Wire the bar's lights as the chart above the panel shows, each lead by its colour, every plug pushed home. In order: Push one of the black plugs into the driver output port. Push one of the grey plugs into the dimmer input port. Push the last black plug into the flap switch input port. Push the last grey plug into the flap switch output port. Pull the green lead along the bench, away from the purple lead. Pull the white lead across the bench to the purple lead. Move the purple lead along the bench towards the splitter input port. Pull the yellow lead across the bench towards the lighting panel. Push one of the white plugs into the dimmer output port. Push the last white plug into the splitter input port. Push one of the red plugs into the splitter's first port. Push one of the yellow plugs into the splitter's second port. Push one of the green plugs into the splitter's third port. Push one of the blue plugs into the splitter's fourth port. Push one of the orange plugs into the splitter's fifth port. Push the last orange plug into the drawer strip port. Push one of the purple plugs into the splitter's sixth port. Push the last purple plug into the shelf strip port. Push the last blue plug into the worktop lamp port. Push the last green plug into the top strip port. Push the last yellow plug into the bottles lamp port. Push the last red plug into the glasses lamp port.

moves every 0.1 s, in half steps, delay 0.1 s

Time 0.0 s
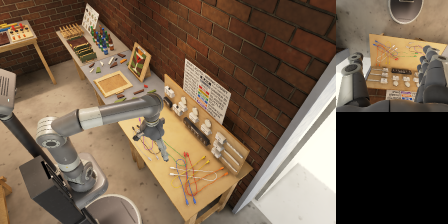C548 R488726394500600500437500577152t500408676i530590678m500590678r470590678e393673372

hold
R500496500
R500486500e500486500
R500474500e500472500
R500462500e500462500
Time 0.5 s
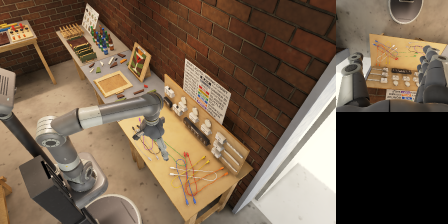C548 R488723394500600500437500577152t500408676i530590678m500590678r470590678e393670372

R500452500e501460502
R500448500e501458504
R500456500e499458502
R500462500e500458500
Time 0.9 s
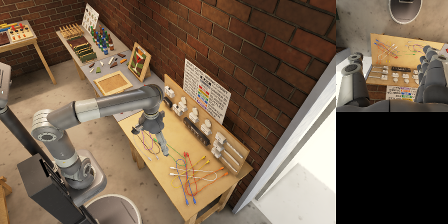C548 R488712394500600500437500577152t500408676i530590678m500590678r470590678e393661372

R500458500e500458500
R500456500e500458500
R500458500e500458500
R500458500e500458500
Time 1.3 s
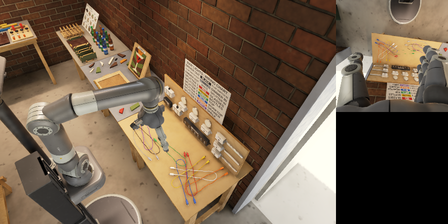C548 R488703394500600500437500577152t500408676i530590678m500590678r470590678e393652372

R500460500e500458500
R500460500e500458500
R500460500e500458500
R500460500e500458500
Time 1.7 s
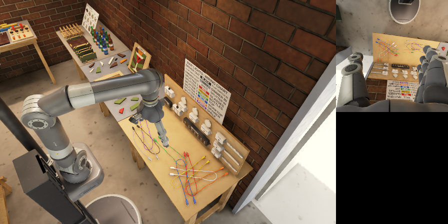C548 R488694394500600500437500577152t500408676i530590678m500590678r470590678e393642372

R500466500e499460498
R500478500e499466496
hold
hold
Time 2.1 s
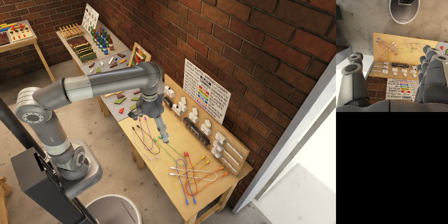C548 R488689394500600500437500577152t500408676i530590678m500590678r470590678e393635372

hold
hold
hold
B504500498
B516500494
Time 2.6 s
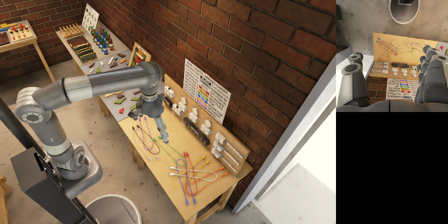C548 R488689394500600500437500577152t500408676i530590678m500590678r470590678e393636372

B531500488
R509502506 B544499483
B551499480
B551499481
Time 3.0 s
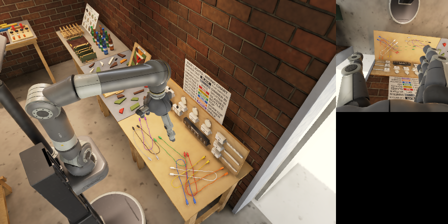C548 R500689398500600500440500580152t500408676i530590678m500590678r470590678e407636382

B544499483
B532500488
B517500495
hold
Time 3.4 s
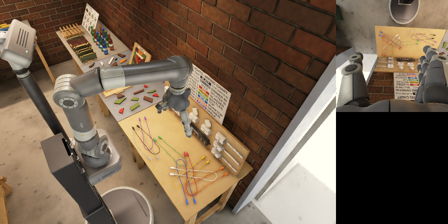C548 R516689404500600500443500582152t500408676i530590678m500590678r470590678e419636390

hold
hold
hold
hold
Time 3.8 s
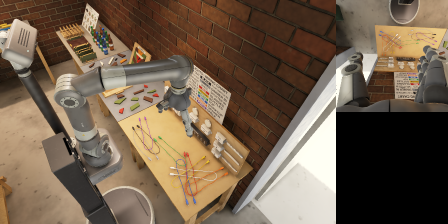C548 R515689403500600500444500583152t500408676i530590678m500590678r470590678e418636390

Ri500504499r500504499
Ri500514494r500514494
Ri500522488r500522488
Ri500520488r500520488
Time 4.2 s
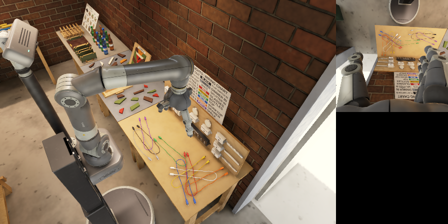C548 R515689403500600500444500583152t500408676i530599675m500590678r470599675e419636390

Ri500516489r500516489
Ri500513489r500513489
Ri500510492r500510492
hold
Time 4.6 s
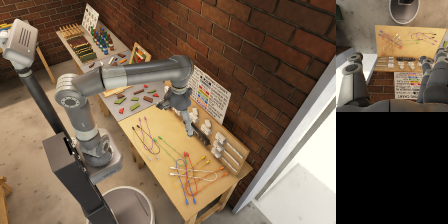C548 R515689403500600500444500583152t500407676i530620661m500590678r470620661e419636390

hold
hold
R501502498
R502506494498500499500
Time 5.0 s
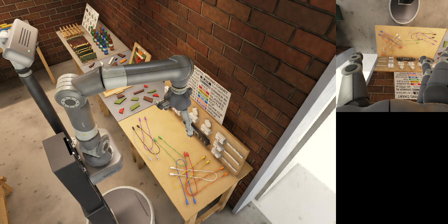C548 R515689403500600500444500583152t500407676i530625657m500590678r470625657e419636390

R504510491496500499500
R505514487495500497500
R508518486493500496500
R508520484493498496500
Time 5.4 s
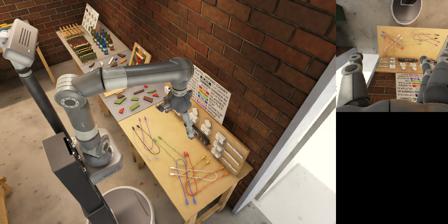C548 R516692400502600496444505582152t500407676i530625657m500590678r470625657e418636389

R509522482491498496500
R512526478489498495500
R513530474489498493500
R513532474489498493500
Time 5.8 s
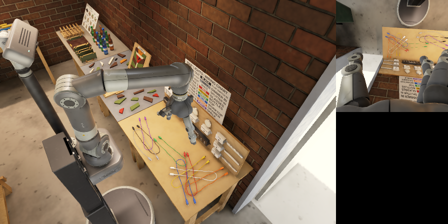C548 R519698395506599489443513581152t500407676i530625657m500590678r470625657e418636388

R513532474487496493500
R515536475486496490500
R517538473487494488500
R519538476488494489500
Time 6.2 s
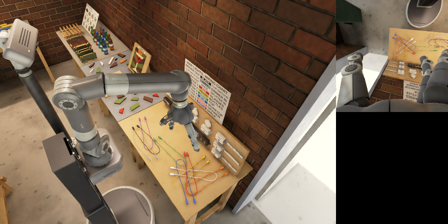C548 R523706389512597479441524577152t500407676i530625657m500590678r470625657e417636387

R518540478488492489500
R518542480487490486500
R519542484489488485500
R518544486489488485500e489500493
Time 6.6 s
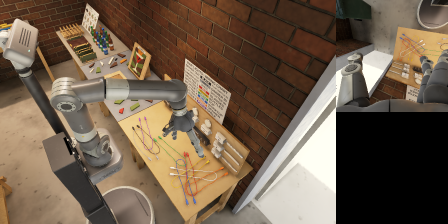C548 R527715385523593472439536570152t500407676i530625657m500590678r470625657e415636384

R517546492491486485500e489500495
R515546500491484485500
R513546507494482484500
R510548511498480483500
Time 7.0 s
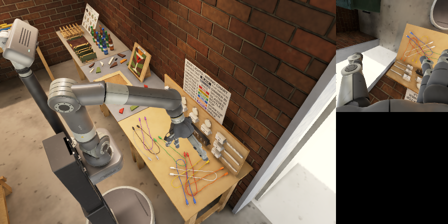C548 R531725384536588469436547561152t500407676i530625657m500590678r470625657e414636383

R507550520500478484500
R503550530502476486500e486502492
R496552538504476486500
R488554545505474487500
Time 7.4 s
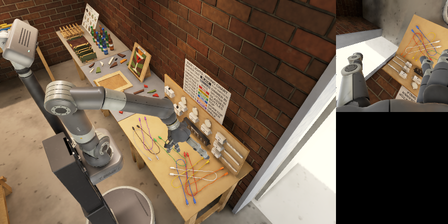C548 R532737390550584477432554550152t500407676i530625657m500590678r470625657e411637382

R480552553509472488500
R475550557513472489500
R473546563515472489500e486502492
R475538566517472490500e488500499
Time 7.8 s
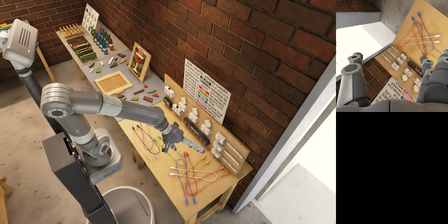C548 R527748403560580495428557540152t500407676i530625657m500590678r470625657e409637379

R484526562519476490500
R495510559521478489500
R504498555523480490500
R512486551524480488500
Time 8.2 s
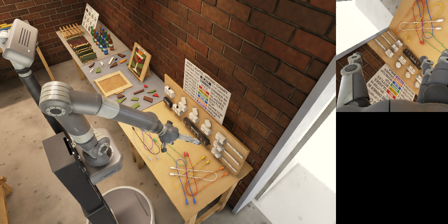C548 R526750417565574517426557536152t500407676i530625657m500590678r470625657e408637381

R515480547524482488500e508498510
R514478549523482490500
R509478552523480491500e512498518
R502478554523480491500e512496524
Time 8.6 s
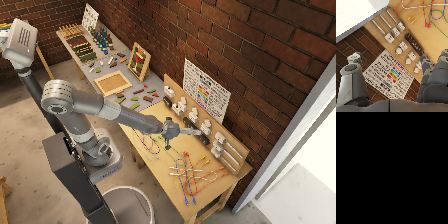C548 R529746429567564538425556536152t500407676i530625657m500590678r470625657e410636383

R493482558522480495500e516496525
R485488564520476501500e522496528
R476496570519474507500e524496533
R464504573517472513500
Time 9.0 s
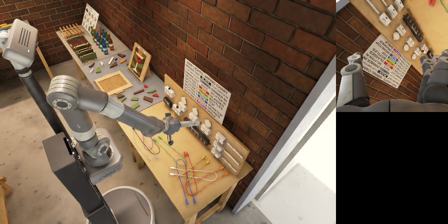C548 R525743443558558557419550531152t500407676i530625657m500590678r470625657e414636389

R454512573514472518500
R447522569510474523500
R445530562506476526500
R447536554499478527500
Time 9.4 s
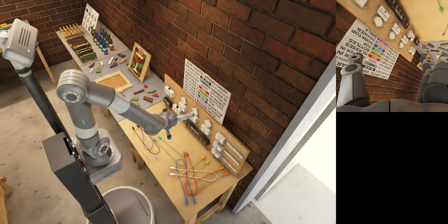C548 R513748458536561571408534518152t500407676i530625657m500590678r470625657e420635397

R448542548493482527500
R450548543489486526500
R454548535485488525500
R457548532484490523500
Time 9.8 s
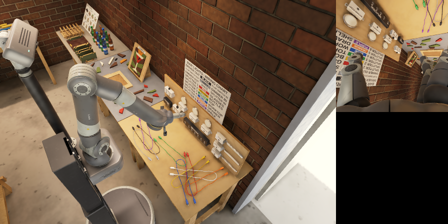C548 R502758468515571569401516506152t500407676i530625657m500590678r470625657e426636407

R461548529483492518500e520506534
R465544524481494516500
R470540519482496514500
R470538519483496510500
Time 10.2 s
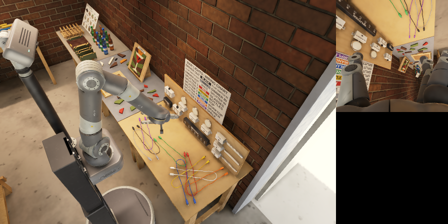C548 R494768473502581559400503500152t500407676i530625657m500590678r470625657e430638415

R475534516485498509500
R479528515486498507500
R482524512488498505500e510506517
R485520509490498506500
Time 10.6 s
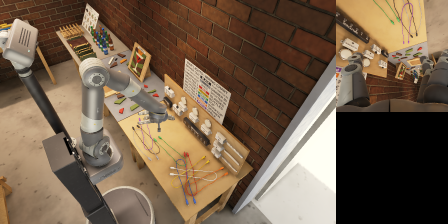C548 R489775476497586550400498498152t500407676i530625657m500590678r470625657e431639420

R486518505493498504500
R488514505493500502500
R493508504496500501500
R497504503498500501500
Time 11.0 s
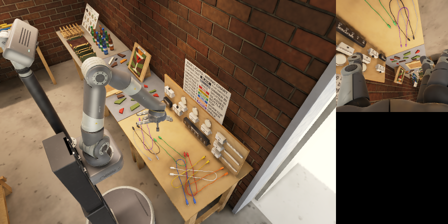C548 R486778477495589546400495498152t500407676i530625657m500590678r470625657e432640423

hold
R500502500
hold
hold
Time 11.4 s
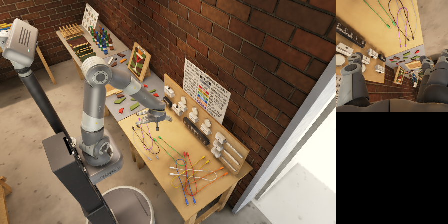C548 R486779478494589545400495498152t500407676i530625657m500590678r470625657e432640423

R498502501500498500500t500501500m500499500
R491516510500494500500t500509500m500491500
R481534524500488500500t500512500m500488500
R467558541500482500500t500511499m500489499
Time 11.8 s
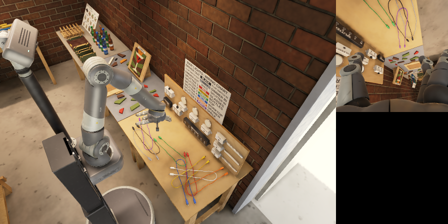C548 R484782480492589545400495493143t500415677i530625657m500581679r470625657e435642427

R457576553499476502500t500509499m500490499
R451584560499470502500t500507500m500489500
R449586561500468500500t500507500m500488500
R445586562500468500500t500507500m500488500
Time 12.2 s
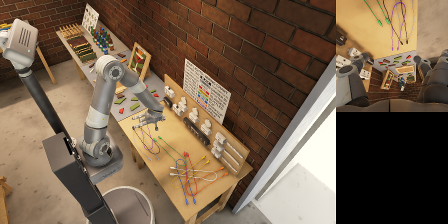C548 R473800493482589541404493472119t500425676i530625657m500568678r470625657e443652445

R447584563501468502500t500507500m500488500
R448586563501468502500t500508499m500488500
R448586565500468500500t500508499m500488500
R446584564500468500500t500509500m500488497
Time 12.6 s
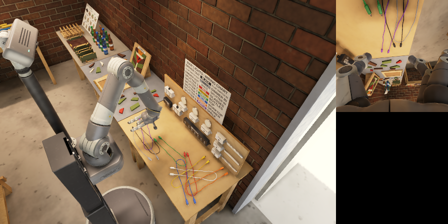C548 R462820506471589535414492449095t500434676i530625657m500553678r470625657e448667462

R447584563499470502500t500509500m500488491
R449582559499472502500t500510500m500487485
R455580554500476500500t500510500m500488486
R461576548501480498500t500510500m500489491
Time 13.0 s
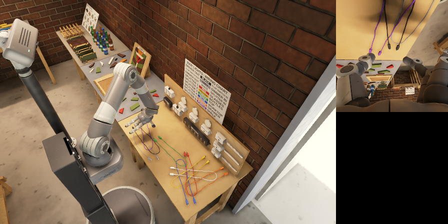C548 R450838519463589527427490432067t500444676i530625657m500535664r470625657e448685476

R467572541501484498500t500511494m500490497
R474558530502490501500t500512489m500494499
R482542520502496501500t500512485m500495500
R493520511t500512487m500496500
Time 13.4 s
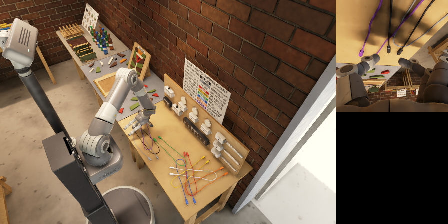C548 R444851526460589524434490426043t500460666i530625657m500526660r470625657e447698483

Rt500509492
R500500500500500500500t500507497
Rt500505500
Rt500505501
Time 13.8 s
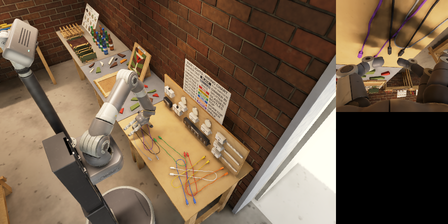C548 R444852527460589524434490426030t500470658i530625657m500523660r470625657e447698484

Rt500504500m500498499
R500502500t500503500m500499500
R495516505t500503499i500499501m500495498r500499501
R487530509501500498500t500506497i500495504m500489495r500495504
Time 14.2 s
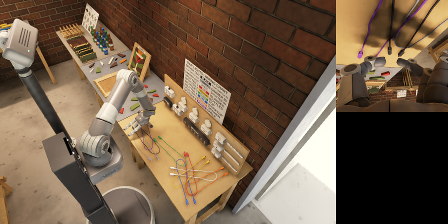C548 R443853527460589524434490426024t500474658i530625657m500521660r470625657e447700484

R485536509t500502500i500500499m500501500r500500499
R490536506i500502498m500505502r500502498
R495532503
R500526500
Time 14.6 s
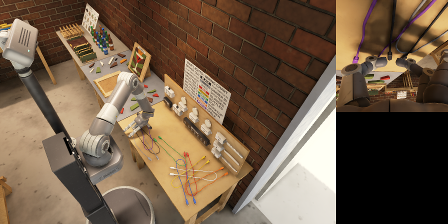C548 R441861529461589524434491426022t500476658i530625657m500521660r470625657e447707487

R502514501
hold
Rt500499500
Rt500505500m500496500
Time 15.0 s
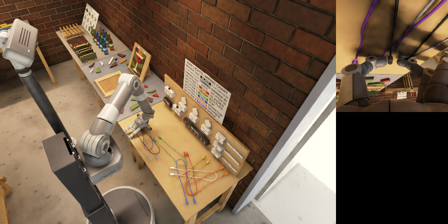C548 R441863529461589524434491426023t500476658i530625657m500522660r470625657e448708487

Rm500495500
Rm500495500
Rt500503500m500495500
Rt500503500m500495500
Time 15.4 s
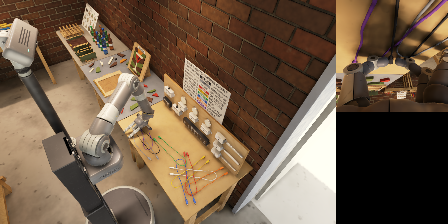C548 R441863529461589524434491426013t500480658i530625657m500517660r470625657e448708487

Rt500503500m500495500
Rt500501500m500499500
Rt500505497i500497503m500491495r500497503
Rt500511494i500493506m500481489r500493506
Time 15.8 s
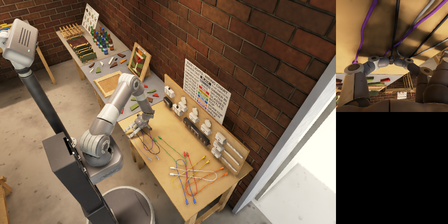C548 R441863529461589524434491426009t500482658i530625657m500514660r470625657e448708487

Rt500516490i500493506m500475483r500493506
Rt500516491i500492506m500476484r500492506
Ri500492506r500492506
Rt500516491i500492506r500492506
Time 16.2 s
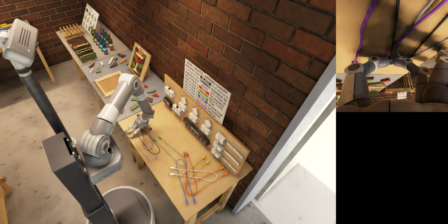C548 R441863529461589524434491426006t500483657i530617663m500512659r470615665e448708487

Ri500492506m500476484r500492505
Ri500492505m500475484r500492505
R499498502t500516490i500492505r500492505
R499482502i500492505r500492505
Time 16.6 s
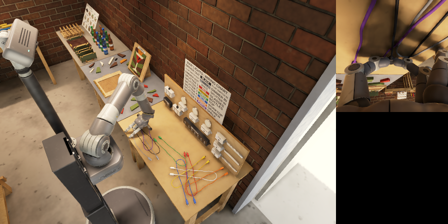C548 R441863528461589523434490426006t500483658i530613666m500512660r470605671e447708487

R499464502t500517490i500492505r500493503
R502446501i500492505r500496502
R502432499504498501500i500492505r500497501
R507416498509498504500i500492505r500496502
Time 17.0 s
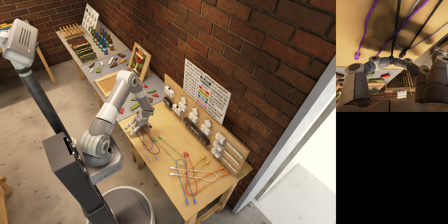C548 R441852529461589525434492425006t500483658i530603673m500512660r470598675e446698484

R512402495515498506500
R517388492519496507500
R517380490522494510500
R517378492524494510500
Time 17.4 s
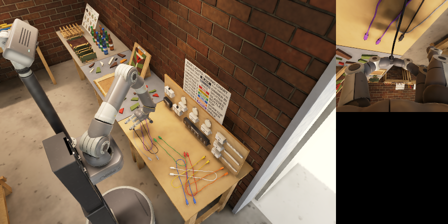C548 R444828527456583536436499423006t500483658i530598676m500512660r470595676e451680472

R519378492522492512500
R519378492522492512500
R519378492524492512500
R519378492524492512500e502450436
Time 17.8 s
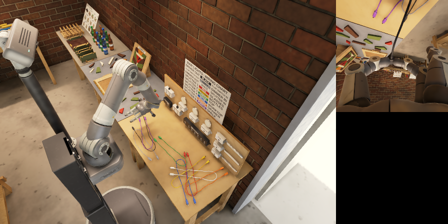C548 R448801526449572547439508421006t500483658i530598676m500512660r470595677e453664456

R520378495524490512500e499454442
R518378494524490512500
R518378494524490512500
R520380493523488514500
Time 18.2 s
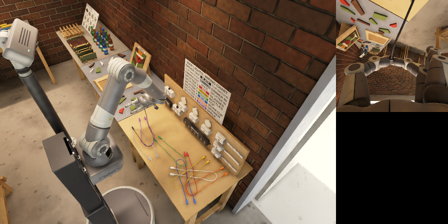C548 R452773525441559555443518419006t500483658i530598676m500512660r470595677e451654443

R520378495523488514500
R520378495523488514500
R520378495523488514500
R520378495523486514500
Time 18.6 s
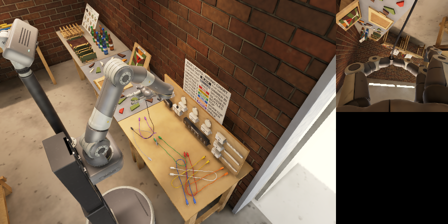C548 R456746523432544558448526419006t500483658i530598676m500512660r470595677e451649432

R520378495523486514500
R519378497523486514500
R517378496523486514500
R519378497523484514500
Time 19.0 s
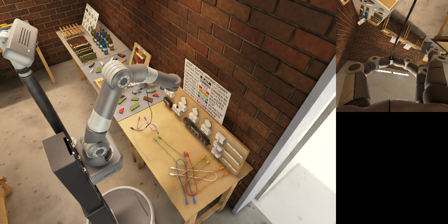C548 R460719522423528557453535419006t500483658i530598676m500512660r470595677e451647426

R519378497523484514500
R521378497521484514500
R519378497521484514500
R519382497521484514500
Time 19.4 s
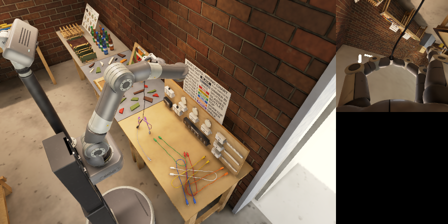C548 R463692521415513551459544420006t500483658i530598676m500512660r470595677e455647422

R519390499521484514500
R515414498517486513500
R511442499512490509500
R506470500
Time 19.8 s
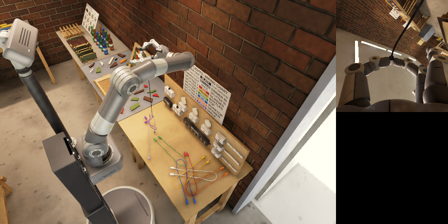C548 R466673520410502543463550422006t500483658i530598676m500512660r470595677e461650421

hold
R500498500
R500500500501500502500
hold
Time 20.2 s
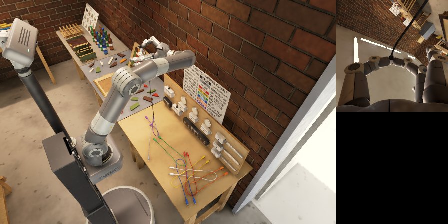C548 R467671520410500543463550422006t500483658i530598676m500512660r470595677e462651421

hold
hold
hold
hold
